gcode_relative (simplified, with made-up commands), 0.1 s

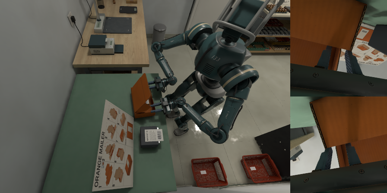R 468 -86 89, 98 -13 -16, 14 99 3, 32. L 493 114 90, 98 -12 -15, 12 99 -4, 32. Base. Camera 706 492 901, -21 -51 -84, -95 30 5

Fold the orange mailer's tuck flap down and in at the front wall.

T1 G91 G1 X-8.3 Y-0.3 Z7.8 A0.1 B3.8 C0.0 S31.8
T2 G91 G1 X-11.2 Y3.9 Z11.9 A1.3 B4.9 C0.1 S31.8
